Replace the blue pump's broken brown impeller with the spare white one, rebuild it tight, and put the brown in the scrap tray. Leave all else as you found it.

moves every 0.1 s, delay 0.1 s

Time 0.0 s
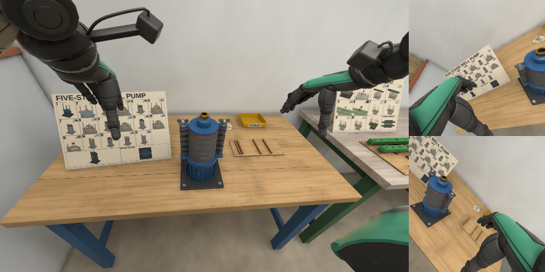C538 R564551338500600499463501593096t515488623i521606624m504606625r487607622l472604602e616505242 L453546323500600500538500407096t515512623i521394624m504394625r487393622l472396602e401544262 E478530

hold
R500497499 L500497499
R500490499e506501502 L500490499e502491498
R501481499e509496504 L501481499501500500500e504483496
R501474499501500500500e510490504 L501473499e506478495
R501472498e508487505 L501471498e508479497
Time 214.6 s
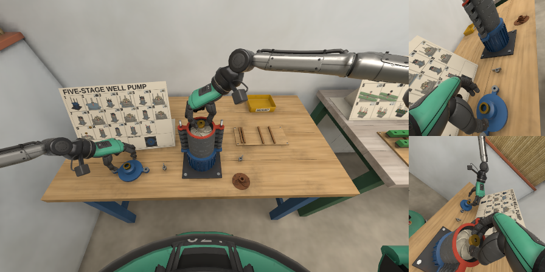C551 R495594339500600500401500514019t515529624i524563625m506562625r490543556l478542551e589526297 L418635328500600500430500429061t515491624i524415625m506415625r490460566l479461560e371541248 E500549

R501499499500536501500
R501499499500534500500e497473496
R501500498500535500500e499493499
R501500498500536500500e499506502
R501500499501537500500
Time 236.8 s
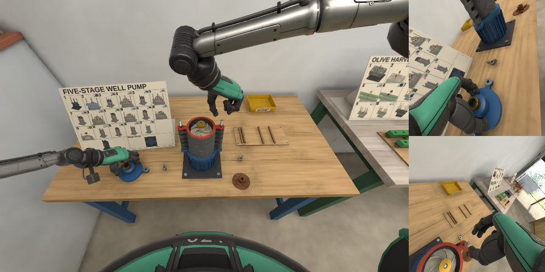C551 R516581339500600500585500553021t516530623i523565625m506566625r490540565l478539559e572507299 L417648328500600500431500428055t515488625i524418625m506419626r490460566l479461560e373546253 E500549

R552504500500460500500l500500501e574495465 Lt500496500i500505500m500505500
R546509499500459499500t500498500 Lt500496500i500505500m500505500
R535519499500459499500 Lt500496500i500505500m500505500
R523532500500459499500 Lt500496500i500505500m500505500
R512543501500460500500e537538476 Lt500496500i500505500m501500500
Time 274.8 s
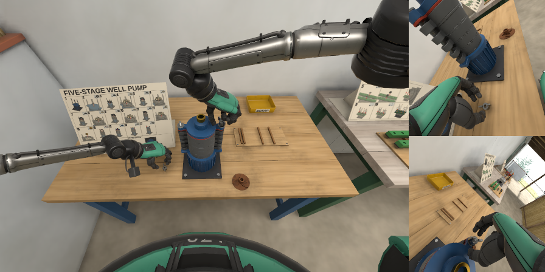C551 R511591339500600500598500522036t515522625i524573626m506572625r490541562l479539556e562518305 L453644331500600500419500442028t515475625i524432625m506432625r490460566l478461560e381552268 E500549

Rr500500502
Rr500500502l500500502
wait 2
R507499506500496500500l501500501e504493498
R513498511500493500500e508484495
R513497513500491500500
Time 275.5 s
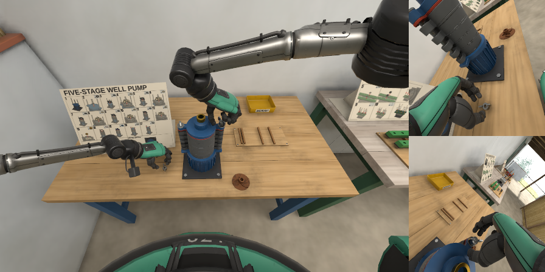C551 R512591340500600500597500524036t515521624i524573625m506572625r490540566l478539559e562517304 L453644331500600500419500442028t515475625i524432625m506432625r490460566l478461560e381552268 E500549

R510499510500491500500
R510500508500491500500
R512500507500491500500t501506499
R513500502500491500500t501509499
R513500495501491500500t499511499
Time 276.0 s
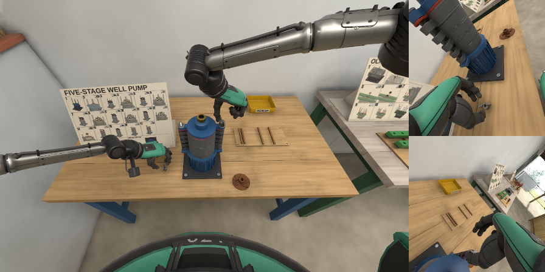C551 R517590345500600500592500539044t516513625i524573625m506572625r490540566l479539560e568513303 L453644331500600500419500442028t515475625i524432625m506432625r490460566l478461560e381552268 E500549

R508500490500491500500t496512499
R502500487500491499500t492510499
R498501486499490499500t488508499
R495501486499490500500t485503499
R491500487499490500500t486496500
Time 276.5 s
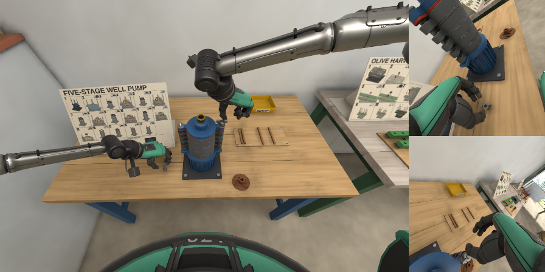C551 R519590342500600500585500552027t523530623i524573625m506572625r490540566l479539560e573512300 L453644331500600500419500442028t515475625i524432625m506432625r490460566l478461560e381552267 E500549

R488501490500490500500t488491501
R485501497500490500500t493487501
R485501504500491500500t497487502
R490500505500494500500t501489502
Rt504492501
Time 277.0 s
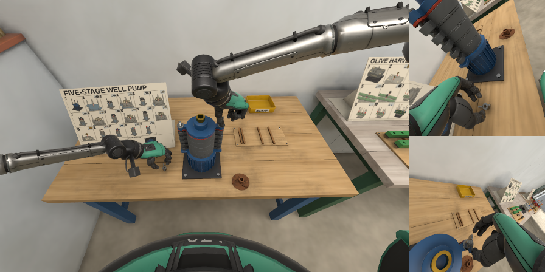C551 R514591340500600500576500566033t506525623i524573625m506572625r490540566l479539560e571512301 L452644331500600500419500442028t515475625i524432625m506432625r490460566l478461560e381552268 E500549

Rt507495501
Rt508498501
Rt508501501
R503499500t506503500
R506499501t504505500
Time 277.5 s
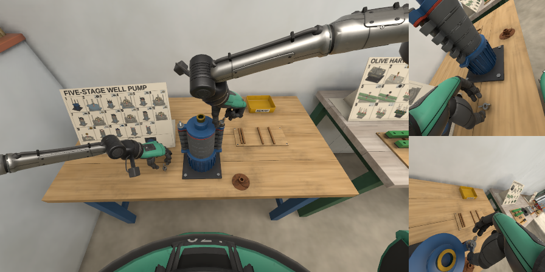C551 R513591341500600500574500567042t513515625i524573625m506572625r490540566l479539560e571512301 L453644331500600500419500442028t515475625i524432625m506432625r490460566l478461560e381552268 E500549

R503499504500497500500t503506499
R497499508500493500500t502508499
R496499511501491500500t501511499
R498499513501491500500t502512499
R502500514500492500500t501514499
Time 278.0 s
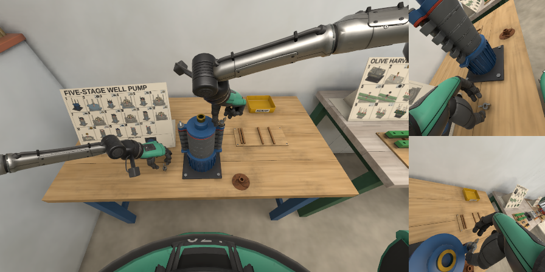C551 R512590343500600500567500574044t516513625i524573625m506572625r490540566l479539560e573512301 L453644331500600500419500442028t515475625i524432625m506432625r490460566l478461560e381552268 E500549

R506500513500492500500t500515498
R510500509500492499500t498516498
R512500505501491499500t494515497
R513500501500491500500t491512498
R512500496500491501500t489506499
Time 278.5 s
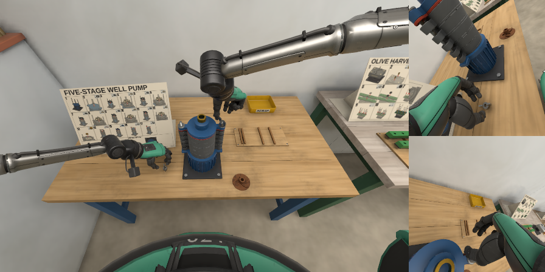C551 R514590347500600500557500582032t523526624i524573625m506572625r490540566l479539560e576512300 L453644331500600500419500442028t515475625i524432625m506432625r490460566l478461560e381552268 E500549

R508499492500491500500t492501500
R504500490500491500500t493499500
R499501490500491500500t494495500
R496501490500491500500t495492501
R493501491500491499500t496490502
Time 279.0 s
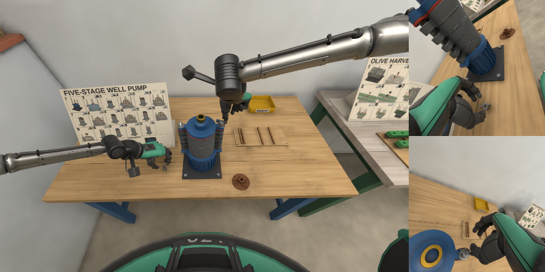C551 R516590345500600500543500590025t513533622i524573625m506572625r490540566l479539560e583511297 L453644331500600500419500442028t515475625i524432625m506432625r490460566l478461560e381552268 E500549

R490501492500491500500t497487502
R488501495500490500500t499485502
R486501499500490500500t503483503
R486501503500491500500t506484503e494498502
R488502507500491500500t509488502
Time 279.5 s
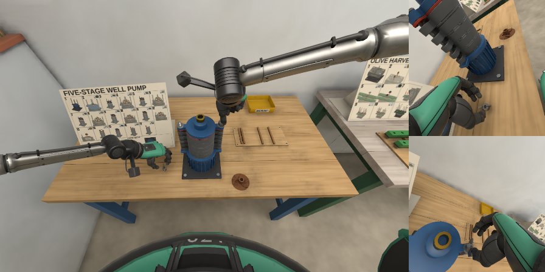C551 R512590343500600500529500596033t506524623i524573625m506572625r490540566l479539560e582511297 L452644331500600500419500442028t515475625i524432625m506432625r490460566l478461560e380552268 E500549

R492501510500491500500t511495501
R497500511500492500500t510500500
R502499510500492501500t508505500
R505500508500492500500t506508500
R507500506500491500500t503511500
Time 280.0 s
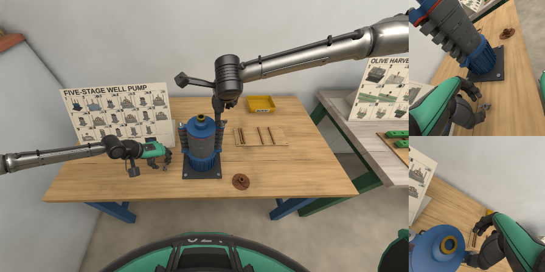C551 R510590347500600500513500599048t518510625i524573625m506572625r490540566l479539560e584512297 L453644331500600500419500442028t515475625i524432625m506432625r490460566l478461560e381552268 E500549

R508500503501491500500t500513499
R509500500501492500500t496515499
R510500496500492500500t493516499
R509501494500491500500t489515498
R507501492500491500500t486514498
